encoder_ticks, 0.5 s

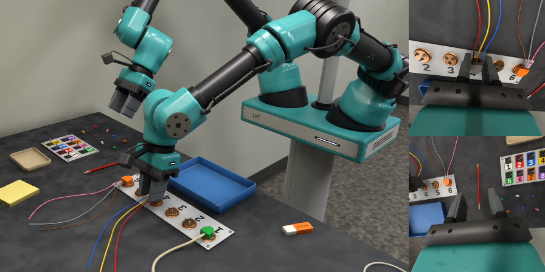R joints -1 38 97 110 -17 56, 698 -200 153, 61 0 -79, 2 -100 1, 44. L joints -8 65 63 149 -46 27, 781 30 40, 22 0 -98, 1 -100 0, 25. Camera 1229 626 515, -65 -64 -41, -71 71 3
2038,2477,3153,3305,1852,2684,44,1952,2791,2762,3747,1524,2359,25

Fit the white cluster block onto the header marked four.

2038,2478,3152,3306,1852,2683,44,1956,2799,2762,3745,1534,2359,10
